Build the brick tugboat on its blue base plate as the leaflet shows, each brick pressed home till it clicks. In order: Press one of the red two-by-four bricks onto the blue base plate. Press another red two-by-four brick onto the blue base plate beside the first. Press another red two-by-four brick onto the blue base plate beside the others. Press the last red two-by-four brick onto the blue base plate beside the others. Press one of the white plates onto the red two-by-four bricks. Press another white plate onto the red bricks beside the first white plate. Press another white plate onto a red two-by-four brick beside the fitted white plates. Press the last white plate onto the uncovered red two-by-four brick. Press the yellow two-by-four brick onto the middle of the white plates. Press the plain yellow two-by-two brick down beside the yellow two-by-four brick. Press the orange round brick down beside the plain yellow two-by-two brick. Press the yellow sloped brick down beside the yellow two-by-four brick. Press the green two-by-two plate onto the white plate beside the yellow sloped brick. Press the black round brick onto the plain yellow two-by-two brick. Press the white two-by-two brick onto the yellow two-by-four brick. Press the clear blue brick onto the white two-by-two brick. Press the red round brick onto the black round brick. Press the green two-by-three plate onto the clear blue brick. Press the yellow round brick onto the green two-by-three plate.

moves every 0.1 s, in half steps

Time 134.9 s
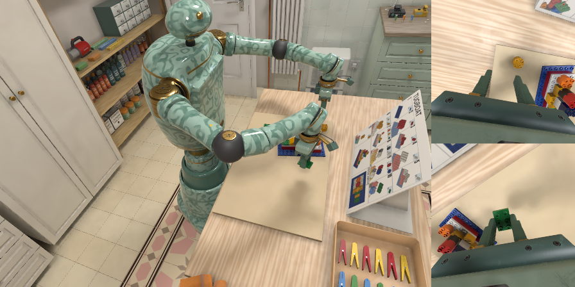C543 R560690415500600500444500417031e495631383 L599692492500600500461500408048e560642553

R510476596500466500500 L503502505500502500500
R509476599500466500500
R509478599500468500500
R510480596500468500500
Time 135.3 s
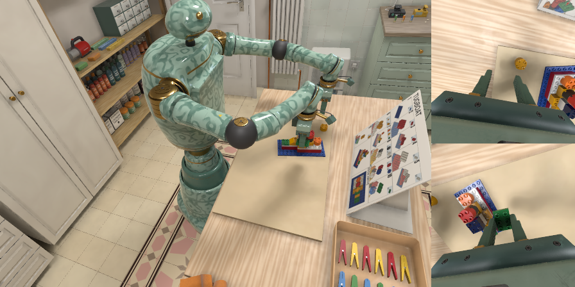C543 R562685437500600499467499406031e505628394 L600692493500600500460500408048e560643553

R509486590502468499500
R507500569502474499500
R503510544500482500500
R499508521
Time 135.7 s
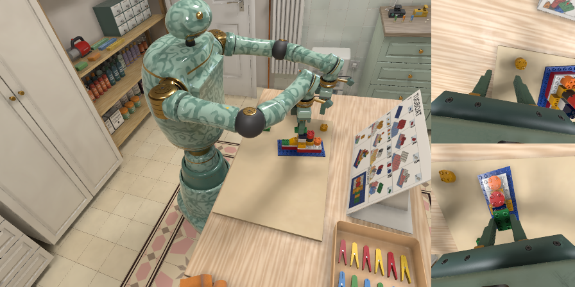C543 R564685453500600500486500401031e511629404 L600692493500600500460500408048e560643553

hold
hold
R499500498
R500500500
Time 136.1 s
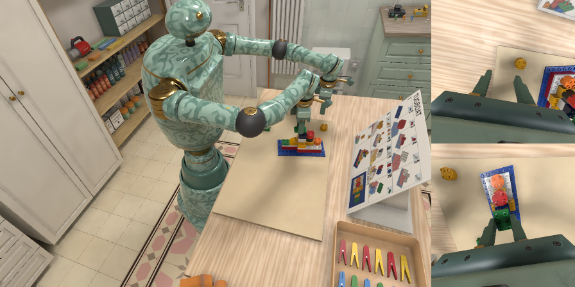C543 R564685453500600500487500401031e511629404 L600692493500600500460500408048e560643553

hold
R499500498
R502502495
R504506495501502502500
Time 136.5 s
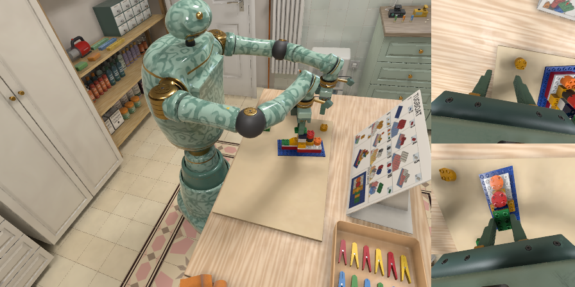C543 R564686453500600500486500401031e511629404 L600692493500600500460500408048e560643553

R502506499
R498506501
R496504500
R497504499
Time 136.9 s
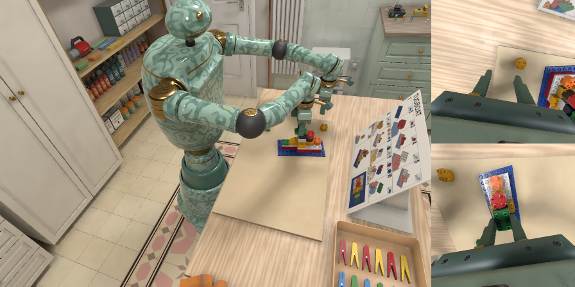C543 R564687453499600500486500401031e511630404 L600692493500600500460500408048e560643553

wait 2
R500502500
R500504500
R500508500
R500516500
R500526500
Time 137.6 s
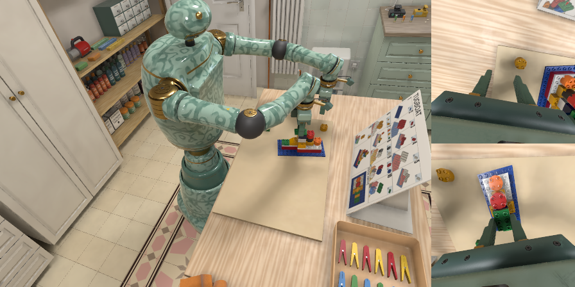C543 R564688453500600500486500401031e511631404 L600692493500600500460500408048e560643553

R500526500
R502526499 L502502499
hold
hold
hold
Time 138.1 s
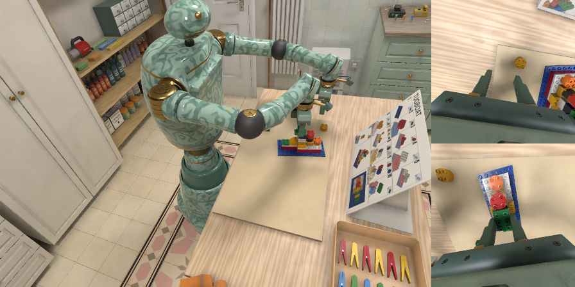C543 R564688453500600500486500401031e511631404 L599692493500600500460500408048e560643553

R500512500
R500502500500500500516
R500498500
hold
